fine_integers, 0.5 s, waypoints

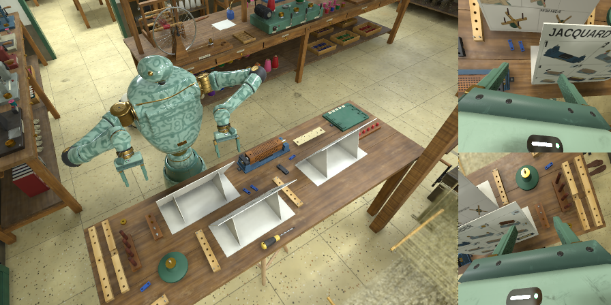R 458 -311 347, 45 -7 -89, -15 -99 1, 74. L 456 154 246, 44 -11 -89, -21 -98 2, 101. Base. Camera 1287 -265 1279, -60 30 -74, 51 86 -6
45795,-31125,34682,30059,-2313,7231,7391,45633,15444,24578,29728,-3063,7025,10087,0,0,0

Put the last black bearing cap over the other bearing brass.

45805,-31132,34681,30049,-2315,7222,7391,50655,27456,23940,30730,6761,7239,10087,-2,-6,-1
